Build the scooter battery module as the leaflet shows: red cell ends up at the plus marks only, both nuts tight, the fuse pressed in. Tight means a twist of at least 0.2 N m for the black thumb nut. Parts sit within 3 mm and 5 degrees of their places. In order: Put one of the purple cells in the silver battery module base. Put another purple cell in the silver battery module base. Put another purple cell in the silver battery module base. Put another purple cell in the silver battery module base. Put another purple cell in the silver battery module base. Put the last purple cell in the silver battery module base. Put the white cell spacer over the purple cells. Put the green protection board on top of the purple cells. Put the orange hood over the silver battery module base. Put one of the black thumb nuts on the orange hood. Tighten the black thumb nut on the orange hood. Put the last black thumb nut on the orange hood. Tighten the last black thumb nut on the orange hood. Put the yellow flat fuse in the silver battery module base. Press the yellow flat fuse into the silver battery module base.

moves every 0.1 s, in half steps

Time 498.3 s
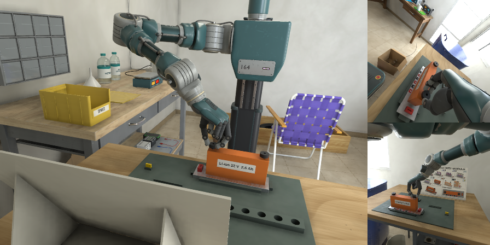C520 R525576417500600500595500469017t514530624i525562625m506562625r490543556l478542551e452499480

R501502503499560502500e497456519
R503502504500558500500e496476516
R503504504500556500500
R503504504500556500500
R503502504499558502500t504515496
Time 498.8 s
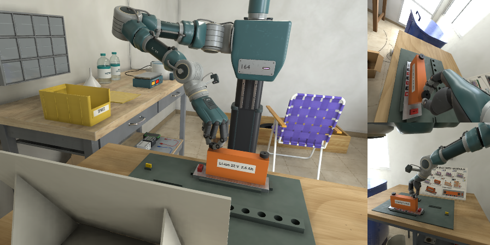C520 R525576417500600500563500422017t514530624i525562625m506562625r490543556l478542551e451494484

R503504504499564502500
R503504504499574502500
R504504502499586502500
R504504502499596502500e522538442
R504502502499604502500
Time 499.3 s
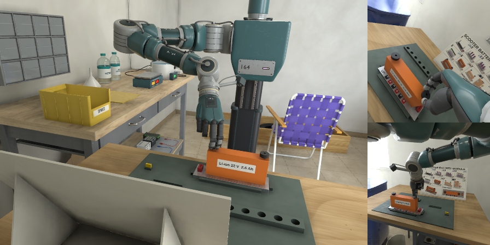C520 R525576417500600500493500400017t516530624i525562625m506561625r490543556l478542551e453505479

R504502502499610502500e552534403
R504504502499612502500
R504504502501610503500e569530405
R504502502502604501500e570502415
R504502502501570503500e549482442
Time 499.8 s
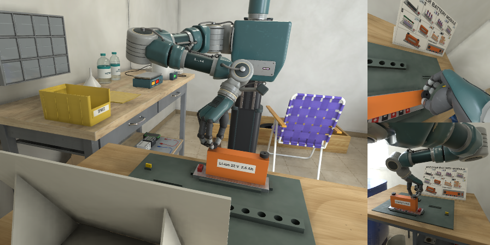C520 R525576418501600499415500448017t515530624i525562625m506561625r490543556l478542551e468511456

R504502502501530503500
hold
hold
R502500501502496501500t502512497i498493498m500495498
R503496499502492501500t500505499i499497499m500498499e500480500
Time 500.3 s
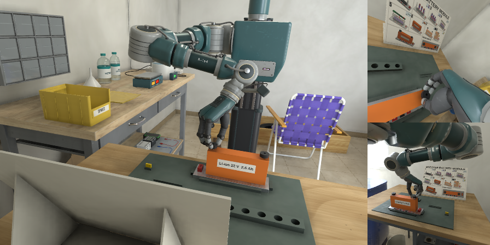C520 R525576418500600499412500453017t516530624i525562625m506561625r490543556l478542551e471509453

R503494499501480503500t500499500i500501500m500501500
R502494501499466502500t500499500e488464514
R504494502500440500500t500499500i500502500m500502500
R504494502500416500500t500498500i500502500m500503500
R504498502500398500500t500495500i500506500m500506500r500500501l500500501
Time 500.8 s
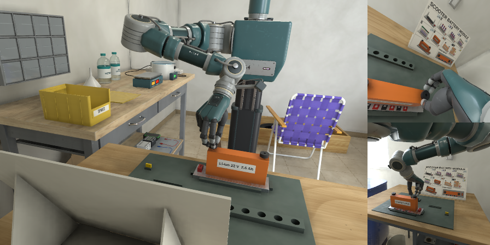C520 R525575417500600500446500416023t516527625i525565625m506565625r490543556l478542551e465501459

R502500501500390500500t499490500i500510500m500511500r500500503l500499504
R502500501500388500500t499492500i499509500r500499503l500499503
R504498502500390500500t500496500i499506500r500498506l501498505e458472591
R504500502500400500500r500499504l500499503
R504498502501412498500r500500504l500500503
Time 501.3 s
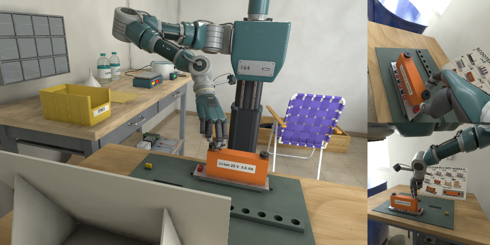C520 R525575418498600500537501407042t515519625i524575625m506575625r490541562l478540556e453495481

R504498502501424498500r500500502l500500502e506444510
R503498499499438497500r500500502
R501498498499450497500r500500502l501500501e520448484
R501498498500456500500r500500502l501500501e506482492
R501498498499458502500r500499501e492526502
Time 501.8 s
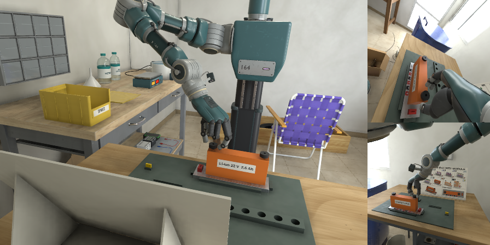C520 R525575417500600500575500434042t515519625i524575625m506575625r490541565l479540558e455484480

R504502502500454500500r500499501
R503502504500442500500l500499501
R504500505500432500500
R505498503500424500500
R504498502502408501500
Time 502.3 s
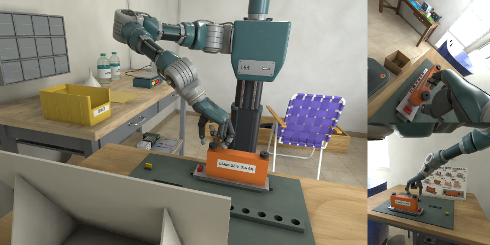C520 R525575418499600499599501490042t515519625i524575625m506575625r490540566l479539560e454497478

R504500502502394501500e531530433
R504500502501388498500
R504498502500388500500e552506419
R502500501501388503500
R502500501501386503500e564500423
